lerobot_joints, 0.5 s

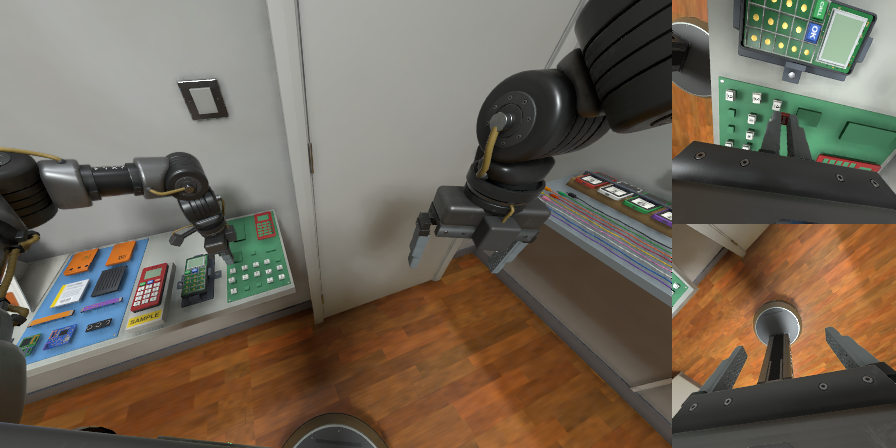R joints 136 27 -97 134 -70 39 -159, 353 -157 320, 0 0 -100, 0 -100 0, 110. L joints 99 45 -114 98 -72 4 77, 524 357 58, 0 0 -100, 91 41 0, 10. Torso joints 824. Camera 132 7 596, 72 5 -69, 7 -100 0
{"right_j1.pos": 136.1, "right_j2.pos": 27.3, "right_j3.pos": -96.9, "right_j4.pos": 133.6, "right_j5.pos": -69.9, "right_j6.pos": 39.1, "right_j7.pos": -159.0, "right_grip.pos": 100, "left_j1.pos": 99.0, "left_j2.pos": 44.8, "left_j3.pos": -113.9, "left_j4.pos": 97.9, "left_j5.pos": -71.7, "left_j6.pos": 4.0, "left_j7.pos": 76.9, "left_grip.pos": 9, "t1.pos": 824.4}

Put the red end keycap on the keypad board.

{"right_j1.pos": 136.1, "right_j2.pos": 27.5, "right_j3.pos": -97.0, "right_j4.pos": 133.5, "right_j5.pos": -70.1, "right_j6.pos": 39.2, "right_j7.pos": -159.4, "right_grip.pos": 100, "left_j1.pos": 100.9, "left_j2.pos": 55.3, "left_j3.pos": -115.3, "left_j4.pos": 98.7, "left_j5.pos": -73.1, "left_j6.pos": 3.8, "left_j7.pos": 67.0, "left_grip.pos": 0, "t1.pos": 823.6}
